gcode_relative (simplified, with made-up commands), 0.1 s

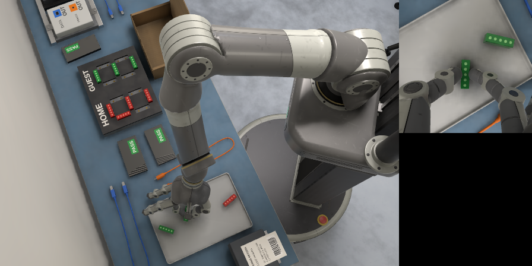R 367 347 33, 1 39 -92, 100 9 5, 10, tips 0 -18 176, 30 123 158, 0 15 178, -30 121 160. Camera 285 505 1365, 8 -30 -95, -97 -25 0

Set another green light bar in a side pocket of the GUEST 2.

G91 G1 X0.1 Y0.1 Z1.9 A0.0 B0.0 C0.0 S0.0
M100 (index) 0.0 -2.8 1.6
M100 (ring) 0.0 -2.9 1.8
